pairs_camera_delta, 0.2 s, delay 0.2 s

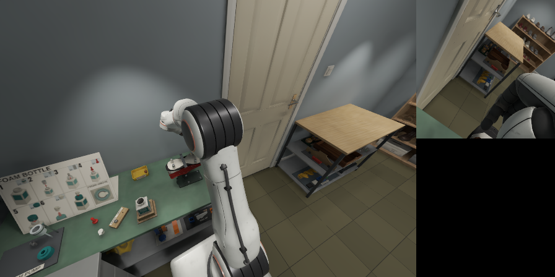R -45 57 883, 5 74 67, 90 -32 29, 21, tips 22 37 177, 22 96 179, 9 62 98, -14 57 89, -31 57 79. Base. Camera 835, 0 -76 -65

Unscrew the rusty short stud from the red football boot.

position x=-1 y=+2 z=+0 rotation rx=-0.5 ry=+32.7 rz=+27.1 grip=+1 thumb thumb_x=-1 thumb_y=+0 thumb_z=+0 index index_x=+0 index_y=+0 index_z=+0 middle middle_x=-1 middle_y=+0 middle_z=+5 ring ring_x=+0 ring_y=+0 ring_z=+4 little little_x=+0 little_y=+0 little_z=+3 | base forward=+0 left=+0 turn_left=+0.0
